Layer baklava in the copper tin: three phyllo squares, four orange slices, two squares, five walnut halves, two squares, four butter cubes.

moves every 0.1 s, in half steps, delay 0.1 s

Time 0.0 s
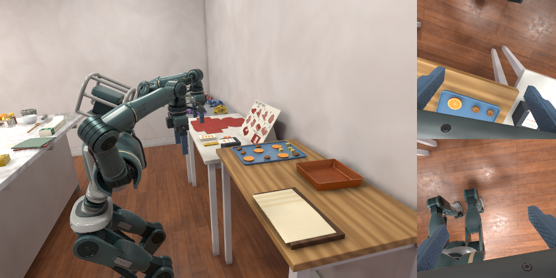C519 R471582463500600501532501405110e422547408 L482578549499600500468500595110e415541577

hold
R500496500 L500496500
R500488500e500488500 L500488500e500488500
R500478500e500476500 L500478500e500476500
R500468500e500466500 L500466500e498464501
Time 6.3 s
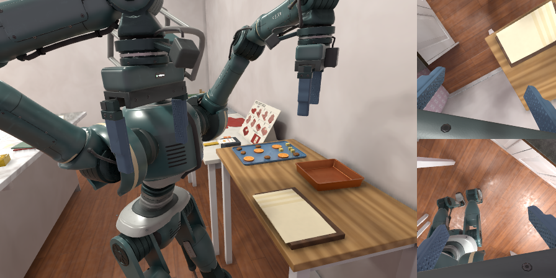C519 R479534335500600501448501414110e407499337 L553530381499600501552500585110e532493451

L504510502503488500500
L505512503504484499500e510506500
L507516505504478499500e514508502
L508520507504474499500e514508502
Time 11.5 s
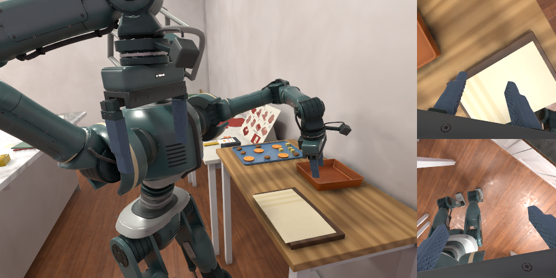C519 R479534335500600501448501415110e407499337 L585594430523597511446522419049e569539497

L538534597496498511500
L540534599497498510500
L540534599496500508500
L538536597495500509500
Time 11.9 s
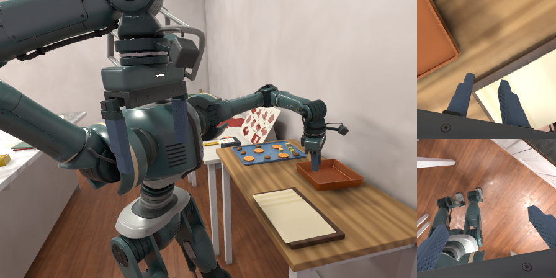C519 R479534335500600501448501415110e407499337 L593601451516598508445516418034e563547517

L538536597495498509500
L540534599497498510500
L540534599497500510500
L538534597495500509500
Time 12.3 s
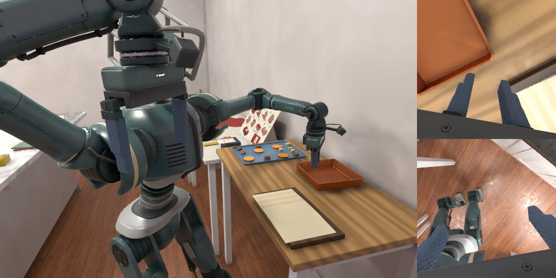C519 R479534335500600501448501415110e407499337 L602609472509600504445508417034e554552530

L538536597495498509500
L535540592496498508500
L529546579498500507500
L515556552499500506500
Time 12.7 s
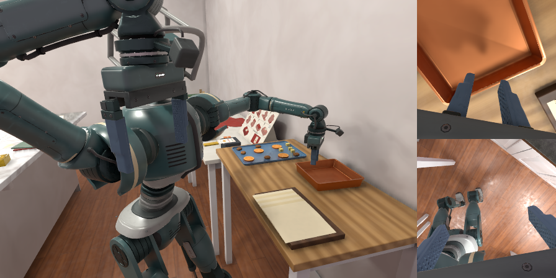C519 R479534335500600501448501415110e407499337 L610617492501600500446501416034e548555536

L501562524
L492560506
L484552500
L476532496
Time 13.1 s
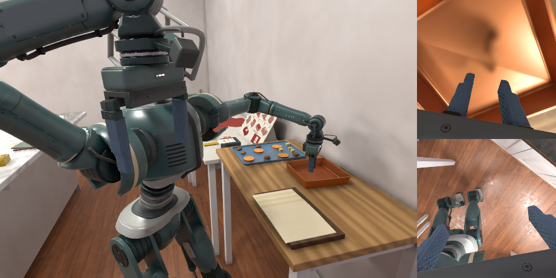C519 R479534335500600501448501415110e407499337 L610630497499600500446500416034e548557536

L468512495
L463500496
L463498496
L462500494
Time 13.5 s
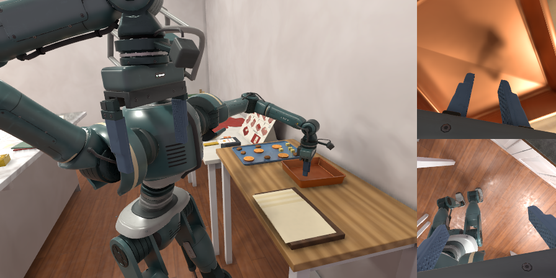C519 R479534335500600501448501415110e407499337 L603633497500600500446500416034e545557539

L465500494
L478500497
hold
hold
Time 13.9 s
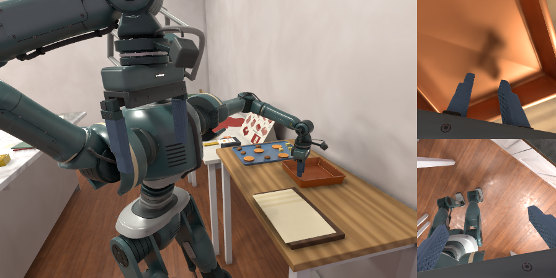C519 R479534335500600501448501415110e407499337 L597633496500600500446500416034e541557541

hold
hold
L514486502
L525470503
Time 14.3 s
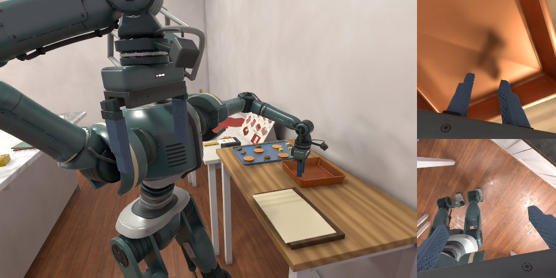C519 R479534335500600501448501415110e407499337 L597632496500600500446500416034e541557541

L526446497
L517430489
L493442459505500496500
L469466428509500493500
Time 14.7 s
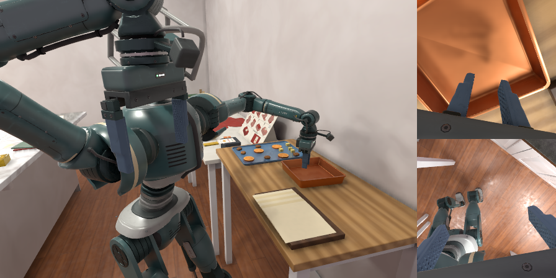C519 R479534335500600501448501415110e407499337 L602620494500600500446500416034e543556540

L455484411512500493500
L450492407511500494500
L450498407511500494500
L450498407511500491500e552494446
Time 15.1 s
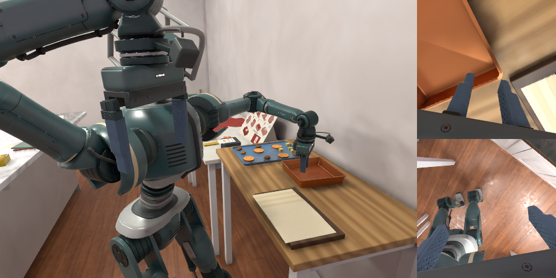C519 R479534335500600501448501415110e407499337 L592617476506599509446511417034e548556536

Re499498498 L450496407512500493500e555490434
L450496404511500494500e558490421
L451498406511500494500
L450496407511500494500
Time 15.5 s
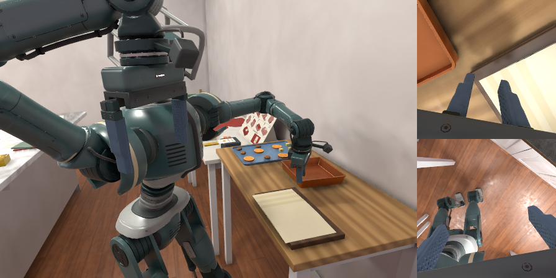C519 R479534335500600501448501415110e407498337 L581616455511598518447521418034e560554522

L450496407509500493500
L450496407511500491500
L450498407512500493500e531494374
L450496407511500494500e518488368
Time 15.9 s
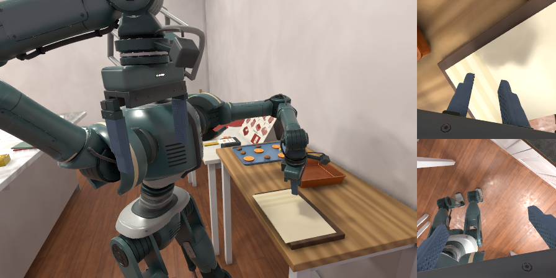C519 R479534335500600500448501415110e407498337 L571615436517595526448531421034e571554499

L450496407511500494500e507476370
L450496407509500493500e492464364
L450496407511500491500e480464368
L450494407511500491500e467470371
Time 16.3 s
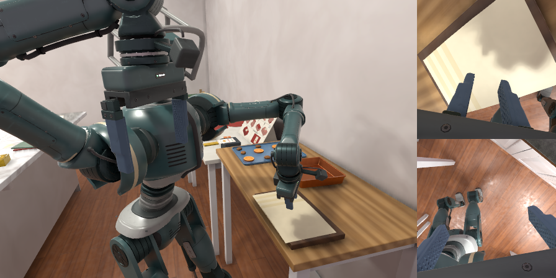C519 R479534335500600500448501415110e407498337 L560615416522591534450541423034e572549470

L450494407511500494500e454472374
L451498409511500494500e441474376
L455508413509502493500e435486388
L462520426509502493500
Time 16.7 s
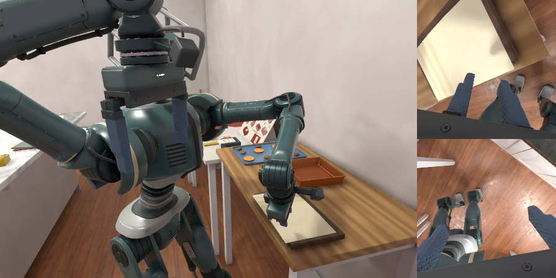C519 R479534335500600500448501415110e407499337 L549614396527587542453550427034e563543442

L482536464506500495500
L504546502
L511534514
hold
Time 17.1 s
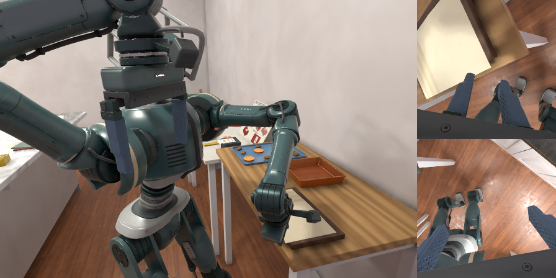C519 R479534335500600501448501414110e407499337 L547622390529584546454555430034e555547430

hold
hold
L507518512
L515536522
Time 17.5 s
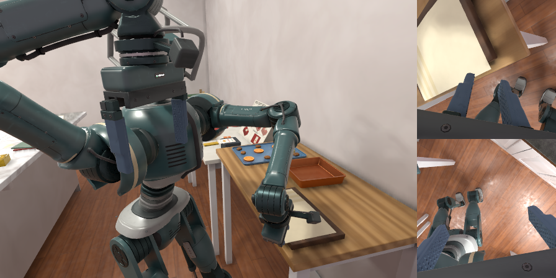C519 R479534335500600501448501415110e407499337 L547623391529584545454554430034e556548430

L516542523
L513536520
L510534520
L511530517
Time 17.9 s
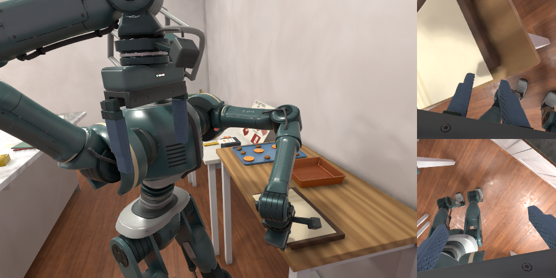C519 R479534335500600501448501415110e407499337 L550631395529584546454554429034e558552433

L508518514
L506504511
L505492506
L502482503
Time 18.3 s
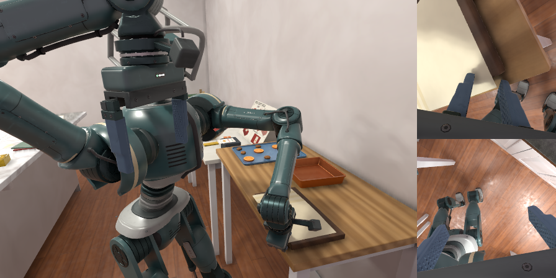C519 R479534335500600501448501415110e407499337 L552634398529584546454554429034e560553435

L501478502
L502480503
L502488503
hold
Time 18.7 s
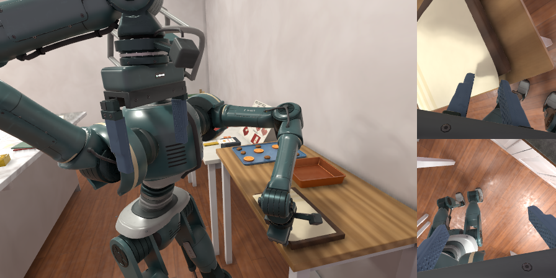C519 R479534335500600501448501415110e407499337 L552630399529584545454554429034e560551436

hold
L499500498500500500495
hold
L500500500500500500495
hold
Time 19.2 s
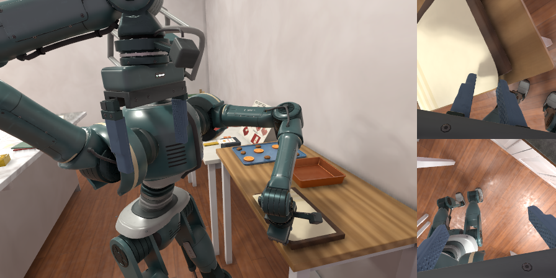C519 R479534335500600501448501415110e407499337 L552630399529584545454554429029e561550437

L500500500500500500495
L500500500
L500500500500500500495
hold
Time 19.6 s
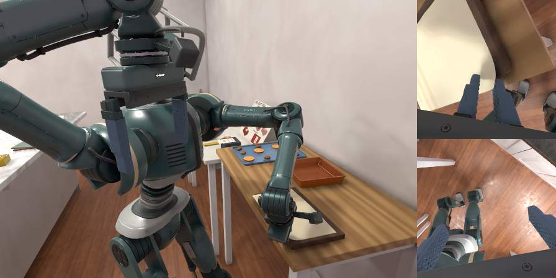C519 R479534335500600501448501415110e407499337 L552630399529584545454554429019e561550437

L500500500500500500496
hold
L500500500500500500497
hold
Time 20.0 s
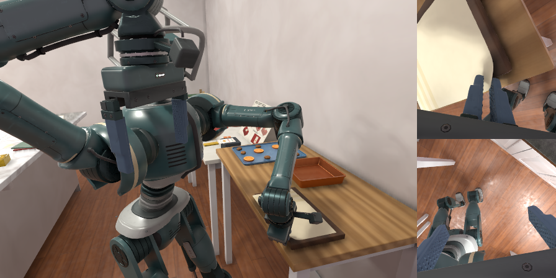C519 R479534335500600501448501415110e407499337 L552630399529584545454554429010e561550437

L500500500500500500497
hold
hold
hold
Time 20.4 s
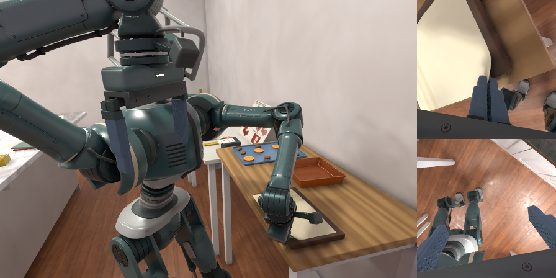C519 R479534335500600501448501415110e407499337 L552630399529584545454554429002e561550437

L507472512
L516444523500500500505
L521426529
L520422532
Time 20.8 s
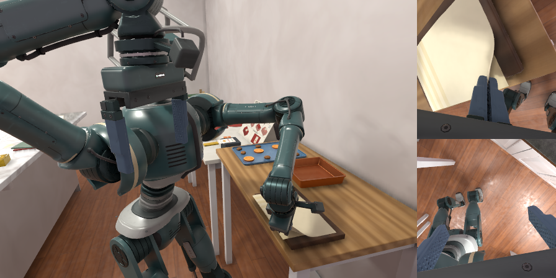C519 R479534335500600501448501415110e407499337 L554622402529584545454554429002e562546440

L521420529
L518418526e505446542
L515410522498500501500e491424537
L511402517e483418536
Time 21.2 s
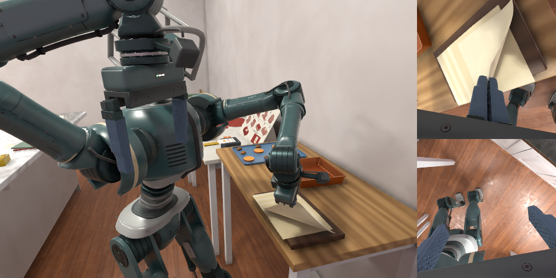C519 R479534335500600501448501415110e407499337 L558604408529584545454554429002e565535450

L506398508497500502500e474418531
L504394502495500504500e472426529
L504392502494498505500e466426532
L507398512494500505500e468434540
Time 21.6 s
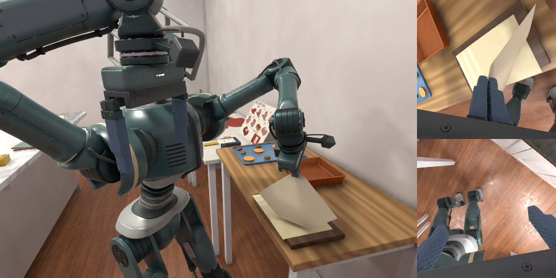C519 R479534335500600501448501414110e407499337 L559582410527587542453550428002e560518457

L523416538495500504500e473442559
L540436563497500502500e488462581
L550464583497502502500e503490594
L553488590e511510598
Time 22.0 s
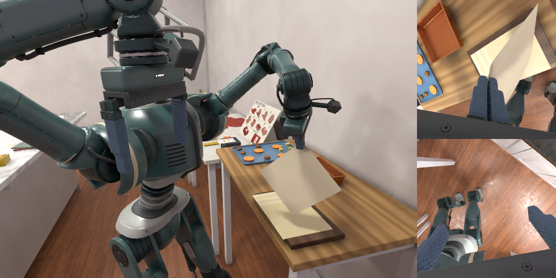C519 R479534335500600501448501415110e407499337 L565565419525589538451546426002e554506470

L556500593498502501500e510518597
L557500592
L556500593498502501500
L556502593
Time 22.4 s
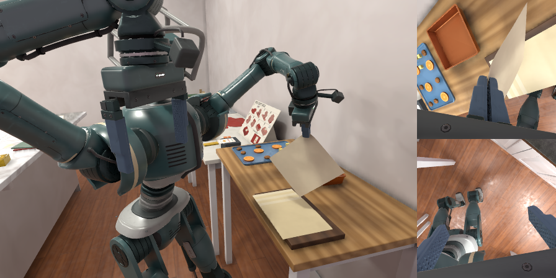C519 R479534335500600501448501415110e407499337 L577565439524590536449544426002e556509492

L556502593500502500500
L555500592500502500500
L555500592498502501500
L556500593498502501500
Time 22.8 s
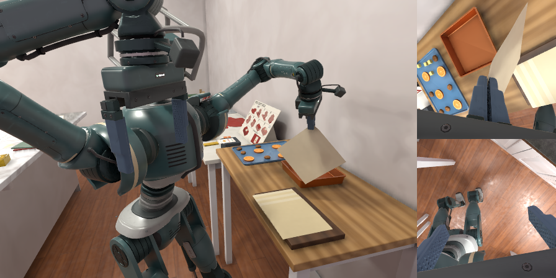C519 R479534335500600501448501415110e407499337 L589565459524591535448542426002e555518510

L556500593
L556500593500502500500
L556500593
L556500593498502501500
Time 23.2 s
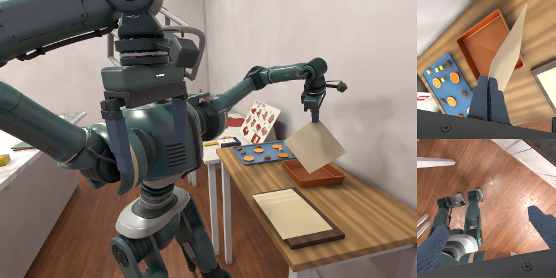C519 R479534335500600501448501415110e407499337 L601565480524591533446541426002e552528524

L556500593e482526532
L555500592500502500500e487528526
L556498591500504500500e492530519
L556500593498502501500
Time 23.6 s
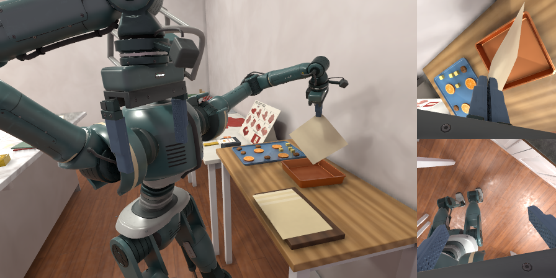C519 R479534335500600501448501415110e407499337 L613565500523592532445539426002e548535532

L556500593498502501500
L553500590
L549498578
L540498560500502500500
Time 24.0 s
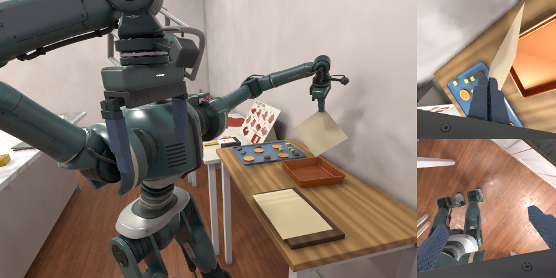C519 R479534335500600501448501414110e407499337 L624566520522593530443537426002e548539534

L523498533
L507498509
hold
hold
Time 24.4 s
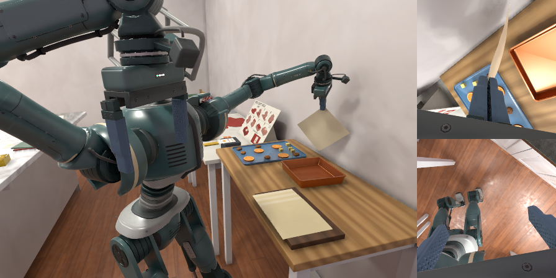C519 R479534335500600501448501415110e407499337 L628566526522593530443537427002e549539533

hold
hold
hold
hold
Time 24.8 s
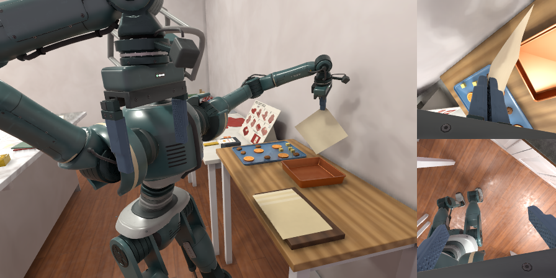C519 R479534335500600501448501415110e407499337 L628566526522593530443537427002e549539533

hold
hold
hold
hold
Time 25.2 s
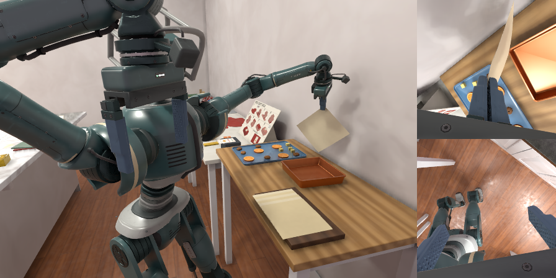C519 R479534335500600501448501415110e407499337 L628566526522593530443537427002e549539533

hold
hold
hold
hold
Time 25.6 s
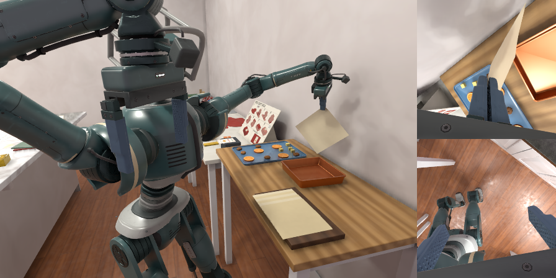C519 R479534335500600501448501415110e407499337 L628566526522593530443537427002e549538533

hold
hold
hold
hold
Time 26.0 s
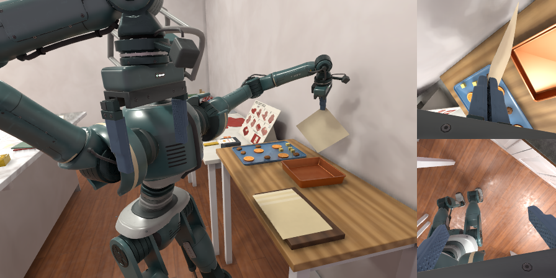C519 R479534335500600501448501415110e407499337 L628566526522593530443537427002e549538532

hold
hold
hold
L495528491503500498500
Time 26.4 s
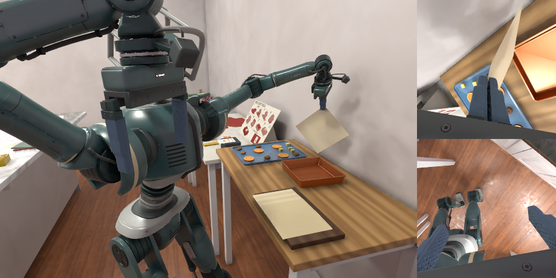C519 R479534335500600501448501415110e407499337 L628566526522593530443537427002e549538532

L490556480505500496500
L480572468505500496500
L469572458502500496500
L462570451502500496500
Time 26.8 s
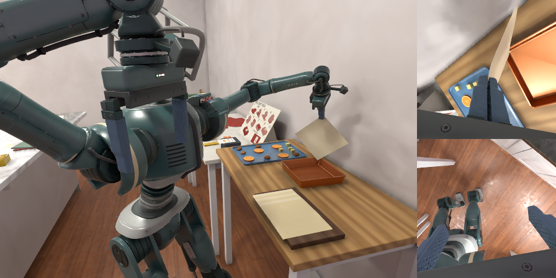C519 R479534335500600501448501415110e407499337 L625577520525591533444541428002e547544535

L459568448502500499500
L459566445502500499500
L459566445502500499500
L458568447
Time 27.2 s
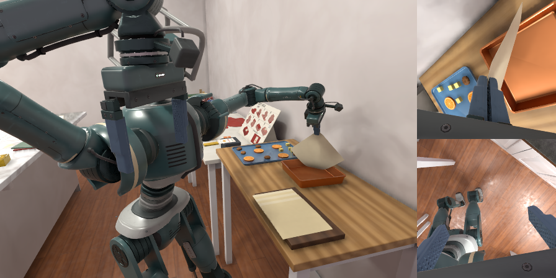C519 R479534335500600501448501415110e407499337 L617592509527590535445544429002e545549538

L458568449502500499500
L462564451
L464562454e514506489
L467560458500500500500e519510485
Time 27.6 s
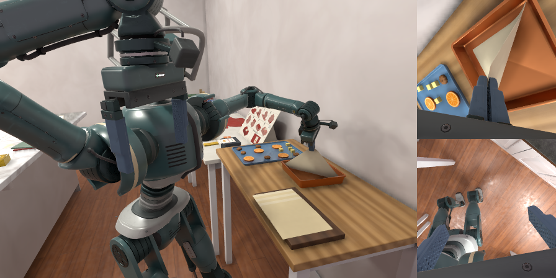C519 R479534335500600501448501415110e407499337 L608606498528589536446545429002e546551538

L468558459502502499500e521508481
L469558461
L472556464
L476550470500500500500
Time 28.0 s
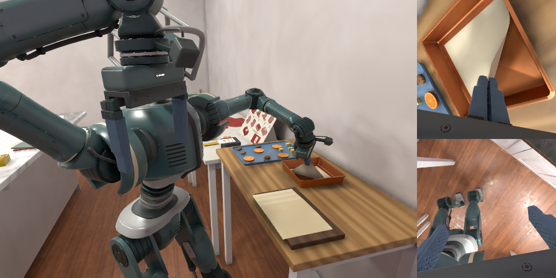C519 R479534335500600501448501415110e407499337 L601619490528588537446547430002e550552534

L480542475
L483538478e518512481
L485534481
L491522489
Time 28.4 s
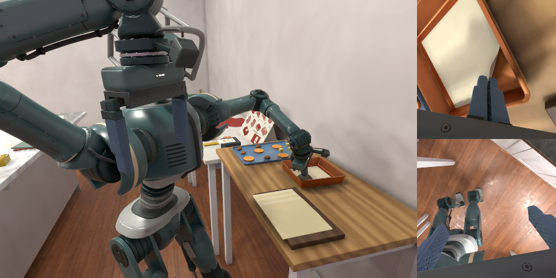C519 R479534335500600501448501415110e407499337 L597628484528588537446547430002e554553530

hold
hold
hold
hold
L500500500500500500512
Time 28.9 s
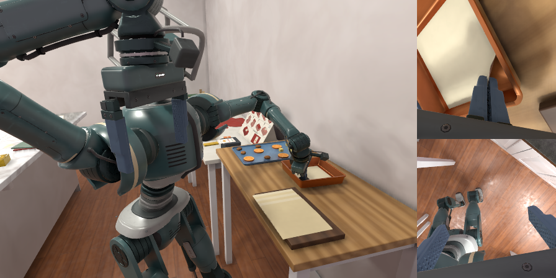C519 R479534335500600501448501415110e407499337 L596630483528588537446547430002e555554528

hold
hold
hold
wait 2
L495474494
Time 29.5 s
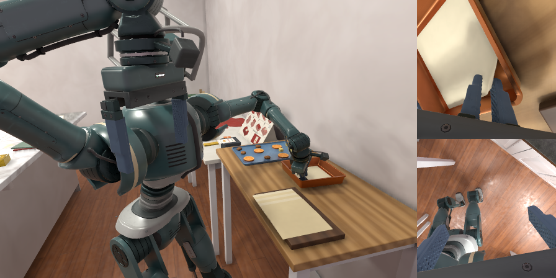C519 R479534335500600501448501415110e407499337 L596630483528588537446547430014e555554528

L488448481500500500520
L477436465500498500500
L469440448502498499500
L459462425
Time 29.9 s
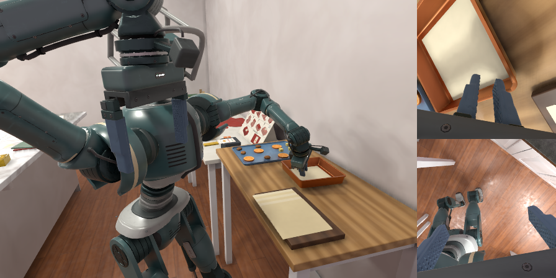C519 R479534335500600501448501415110e407499337 L594621480528589537446547430024e555552528

L449484410502498499500e549478420
L443496402503496500500e553476402
L445496401503496500500
L445498401502498499500
